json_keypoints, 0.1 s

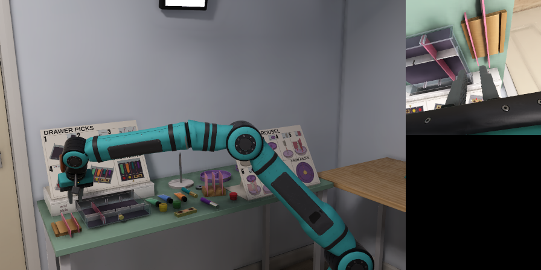R 826 622 118, 46 -16 -87, 33 94 0, 22. Base. Camera -420 1305 618, 66 -73 -20, -75 -67 -2
{"arm": {"points": [770.9, 641.7, 223.0, 818.8, 602.1, 118.2, 832.7, 641.7, 118.0]}, "base": [0.0, 0.0, 0.000]}

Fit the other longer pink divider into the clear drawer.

{"arm": {"points": [759.2, 682.2, 230.8, 807.1, 642.8, 126.0, 821.0, 682.5, 125.8]}, "base": [-0.1, -0.1, 0.000]}
